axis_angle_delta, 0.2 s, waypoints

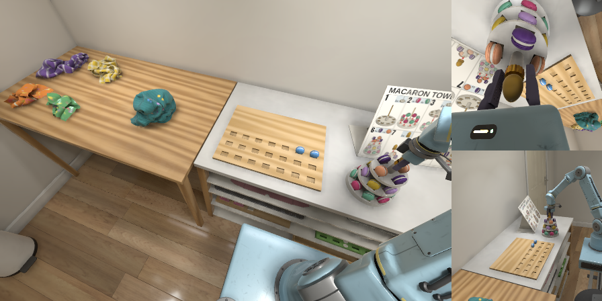R 491 -206 180, -1 -1 -100, -87 50 0, 38. Base. Camera 8 209 712, 54 20 -82, 34 -94 0

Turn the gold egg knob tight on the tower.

position: -0.2 -0.8 0.0; rotation: 0.02 0.01 1.00 27.0
base: 0.0 0.0 0.0
